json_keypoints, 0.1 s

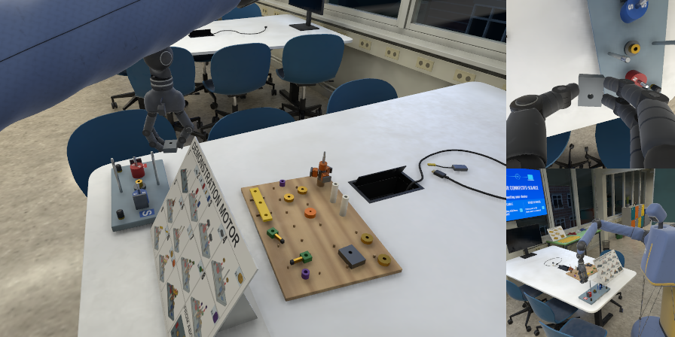R 767 -31 141, -1 3 -100, -56 83 3, 34, tips 0 -29 176, 15 28 178, -15 28 178. Base. Camera 123 -710 650, 71 43 -56, 51 -86 -1
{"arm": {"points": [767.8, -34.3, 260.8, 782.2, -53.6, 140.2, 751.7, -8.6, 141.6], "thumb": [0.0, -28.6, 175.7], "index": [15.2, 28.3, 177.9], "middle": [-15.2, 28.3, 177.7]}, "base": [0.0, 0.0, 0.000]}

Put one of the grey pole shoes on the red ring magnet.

{"arm": {"points": [738.1, 13.1, 261.7, 749.8, 1.4, 141.2, 723.8, 31.3, 142.2], "thumb": [0.0, -12.0, 170.4], "index": [15.2, 14.4, 173.9], "middle": [-15.2, 15.5, 174.2]}, "base": [0.0, -0.1, 0.000]}
